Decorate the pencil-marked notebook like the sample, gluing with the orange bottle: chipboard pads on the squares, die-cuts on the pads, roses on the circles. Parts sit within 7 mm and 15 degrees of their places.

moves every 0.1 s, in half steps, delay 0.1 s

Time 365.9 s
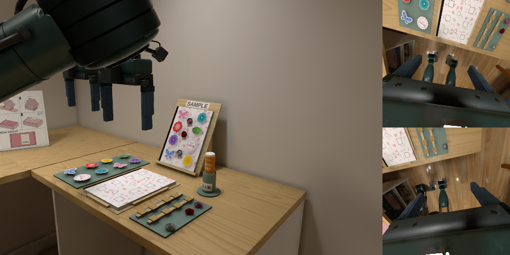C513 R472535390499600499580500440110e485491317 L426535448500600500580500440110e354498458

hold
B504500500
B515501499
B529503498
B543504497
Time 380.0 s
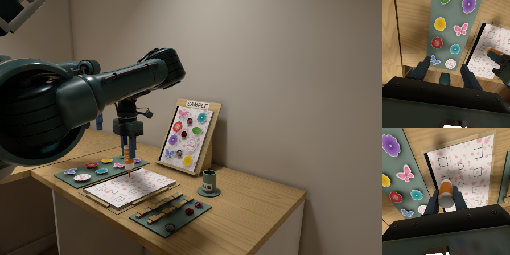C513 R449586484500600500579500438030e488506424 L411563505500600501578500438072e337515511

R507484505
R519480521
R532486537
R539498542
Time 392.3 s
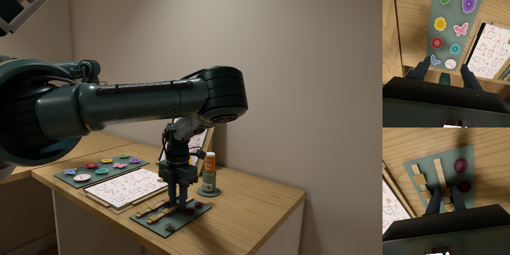C513 R495606435500600500579500438022e518516372 L411563505500600501578500438072e337515511

hold
hold
R499496502
R494480508
R485466520
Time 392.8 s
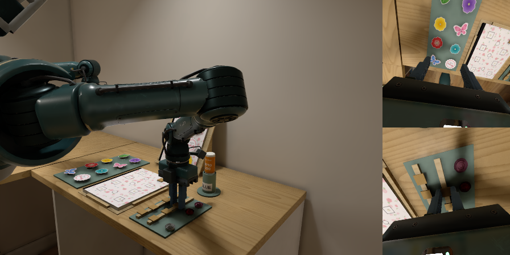C513 R495604436500600500579500438021e517515372 L411563505500600501578500438072e337515511

R463470548
R444482574
R432492587
R431498588
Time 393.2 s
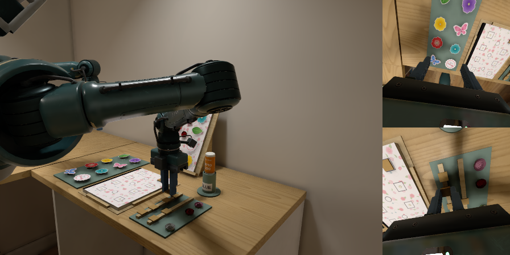C513 R486599447500600500579500438021e516513382 L411563505500600501578500438072e337515511

R434502587
R437506584e455504594
R453512563e463508569
R469518539
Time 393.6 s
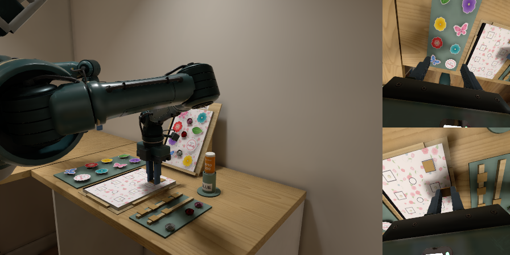C513 R472600465500600500579500438021e507514403 L411563505500600501578500438072e337515511

R486516518
hold
hold
hold
hold
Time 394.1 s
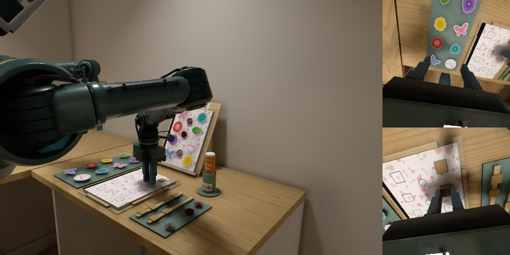C513 R469603469500600500579500438021e504517409 L411563505500600501578500438072e337515511

R500512500
R500522500
R500518500
hold
hold
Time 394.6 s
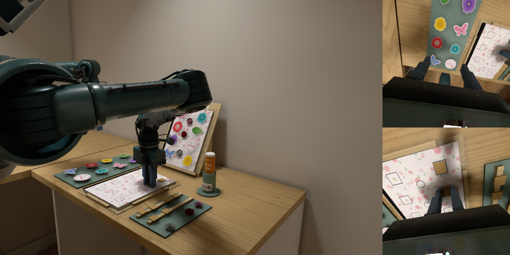C513 R469605468500600500579500438021e504518409 L411563505500600501578500438072e337515511

R500502500500500500512
hold
R500500500
R500498500
R502484496
R505472487
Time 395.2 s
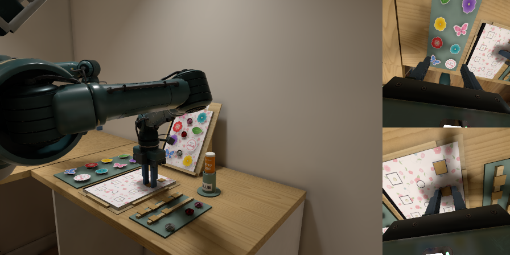C513 R469605468500600500579500438032e504518409 L411564505500600501578500438072e337515511

R517468459
R529476430
R538486412
R540496408
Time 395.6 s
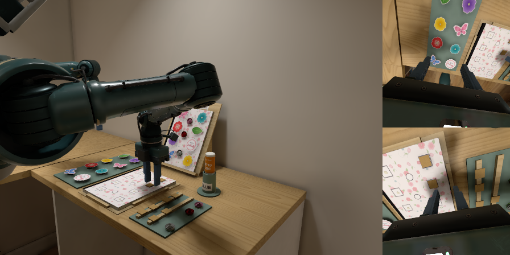C513 R474599458500600500579500438033e509514401 L411563505500600501578500438072e337515511

R540502408e532492407
R540502408e523490408
R539504410
R536508418
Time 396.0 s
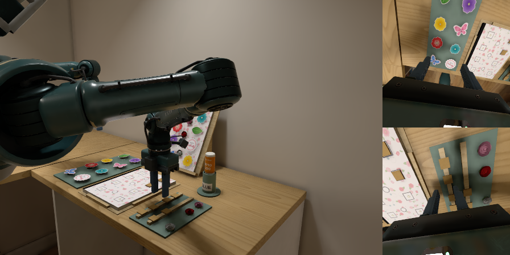C513 R483599438500600500579500438033e516512381 L411564505500600501578500438072e337515511

R527514440
R517520464
R506516485e503518482
Re502510494
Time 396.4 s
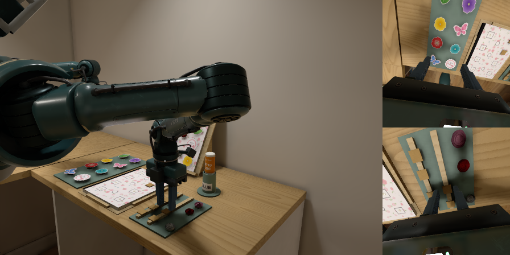C513 R488602427500600500579500438033e518515365 L411564505500600501578500438072e337515511

R500500500
hold
R500504500
R500512500500498500500
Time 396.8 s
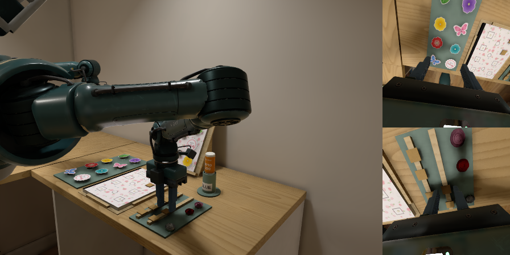C513 R488602427500600500579500438033e518515365 L411563505500600501578500438072e337515511

R501522498500496500500
R501516498
R502506501
hold
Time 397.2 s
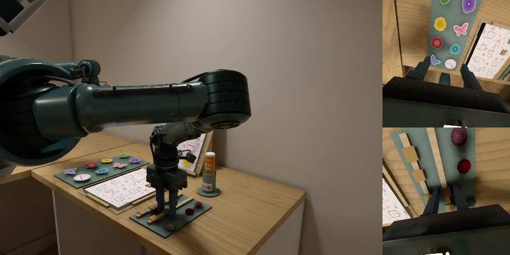C513 R488606427500600500580500440033e518517366 L411563505500600501578500438072e337515511

hold
R500500500500500500485
hold
hold
hold
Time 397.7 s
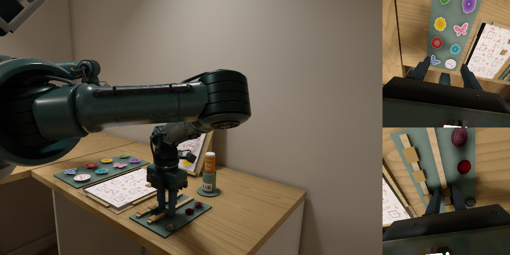C513 R488606427500600500580500440022e518517366 L411563505500600501578500438072e337515511

hold
hold
R497496501
R492480508
R482466518
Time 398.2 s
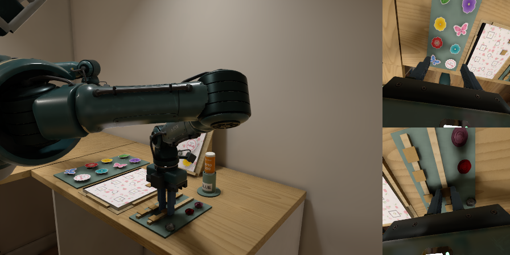C513 R487604427500600500580500440021e518516367 L411563505500600501578500438072e337515511

R458470543
R436482567500502500500
R423494581e479492615
R423498583e470496615
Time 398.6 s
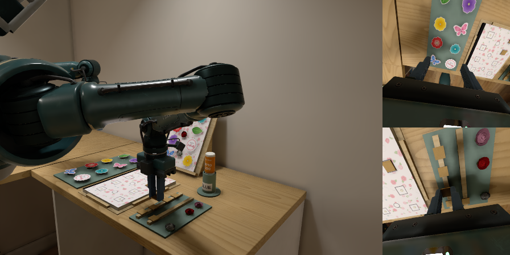C513 R475600440500600500579500439021e515514384 L411564505500600501578500438072e337515511

R423500583e461500611
R428504576500502500500
R444514557
R466520536
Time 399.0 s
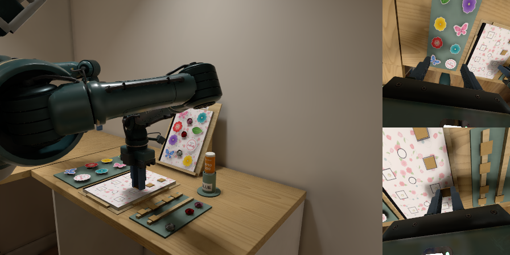C513 R462600454501600499579499438021e509514401 L411564505500600501578500438072e337515511

R485516515
R498506506502500501500
hold
hold
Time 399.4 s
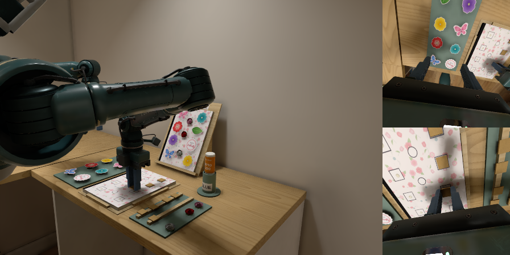C513 R459603457500600500579500438021e505517407 L411563505500600501578500438072e337515511

hold
R500500500
R500506500
R500518500
R500520500
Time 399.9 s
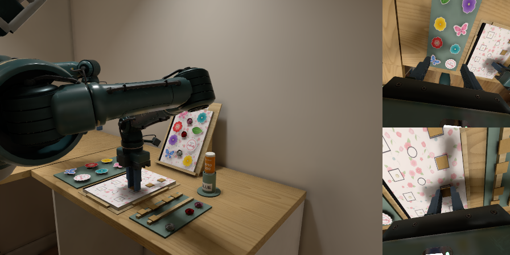C513 R459604457500600500579500438021e505517407 L411563505500600501578500438072e337515511

R500512500
hold
hold
R499504502500500500512
R499502502
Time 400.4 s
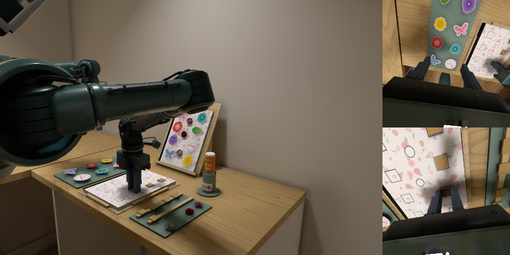C513 R459605457500600500579500438021e505518407 L411563505500600501578500438072e337515511

hold
R499498502
R501486498
R507472488
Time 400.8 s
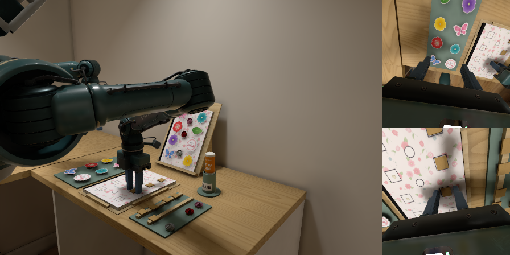C513 R459605457500600500579500438033e505518407 L411564505500600501578500438072e337515511

R521468459
R536476433
R545488417
R547496411e534488406
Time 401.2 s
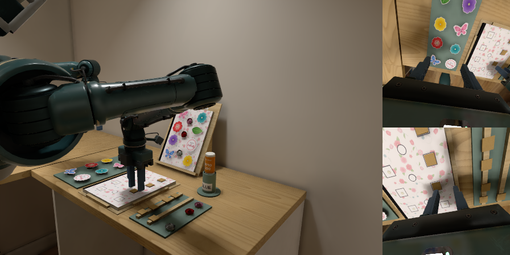C513 R463599449500600500579500438033e510514398 L411563505500600501578500438072e337515511

R547500411e531490398
R547502411e524496393
R547504413
R544506421
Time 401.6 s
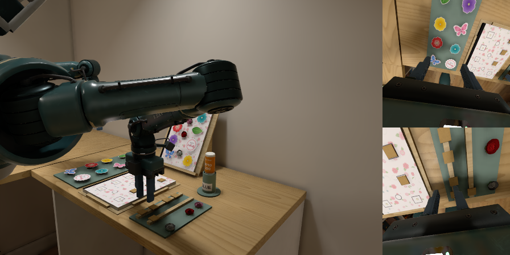C513 R473599431500600501579500438033e517513377 L411563505500600501578500438072e337514511

R533514442e502524421
R519522465e502532449
R509516484
hold
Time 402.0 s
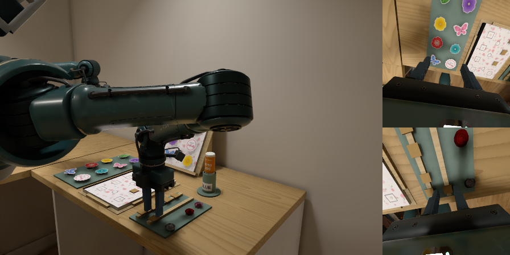C513 R480602418500600500579500438033e518518359 L411564505500600501578500438072e337515511

hold
hold
R499512502500496500500
R499522502500494500500
R500518500
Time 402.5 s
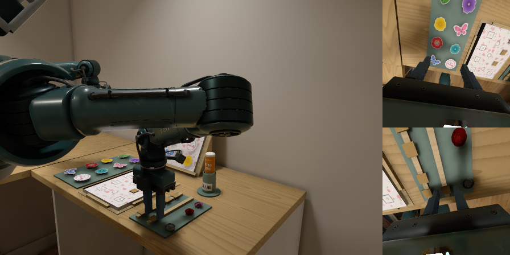C513 R480604417500600500580500440033e518519359 L411563505500600501578500438072e337515511

hold
hold
hold
R500500500500500500486
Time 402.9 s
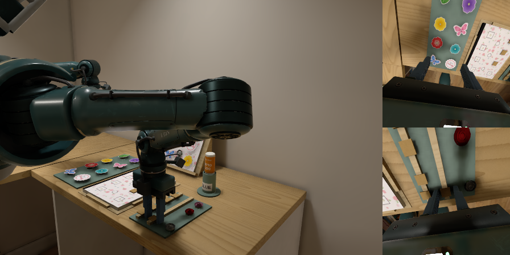C513 R480605417500600500580500440033e518520360 L411563505500600501578500438072e337515511

hold
hold
hold
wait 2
R497492503
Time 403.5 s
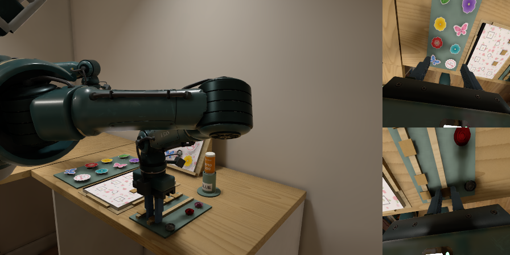C513 R480605417500600500580500440021e518520360 L411563505500600501578500438072e337515511

R490474509
R470466526
R445474549
R426488565500502500500
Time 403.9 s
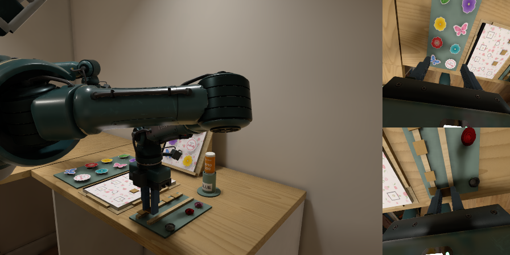C513 R476600421500600500580500440021e518518363 L411563505500600501578500438072e337515511

R418496572e482492627
R418500572500502500500
R421502571500502500500
R433508559
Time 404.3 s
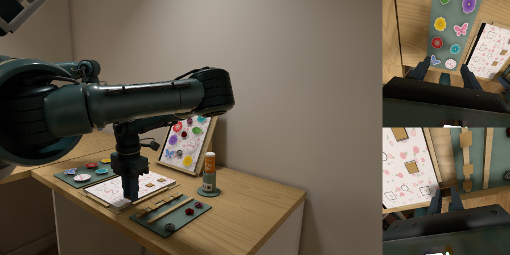C513 R457600438501600499579499439021e512517395 L411563505500600501578500438072e337515511

R455518540502502501500
R476518521
R491510507
hold
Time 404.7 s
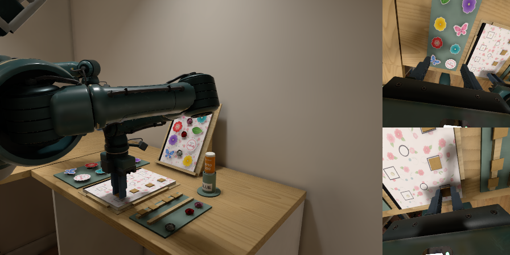C513 R450603444500600500579500438021e508520403 L411563505500600501578500438072e337515511

hold
hold
hold
R500512500
R500522500
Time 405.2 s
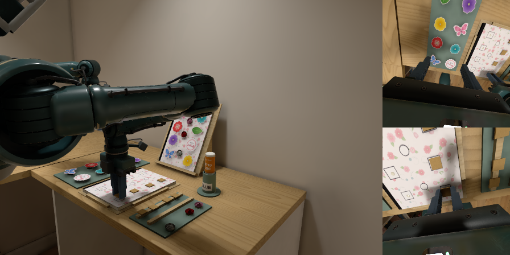C513 R450603444500600500579500438021e508520403 L411563505500600501578500438072e337515511

R500518500
hold
hold
hold
R499504502500500500512
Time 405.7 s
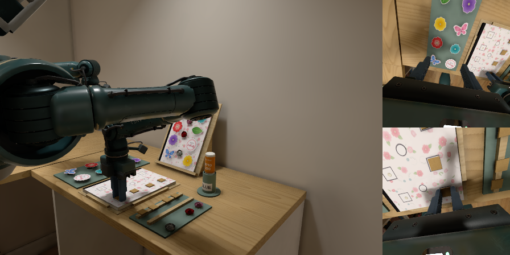C513 R450605443500600500579500438021e508521404 L411563505500600501578500438072e337515511

R499502502
hold
R500498500
R504484495
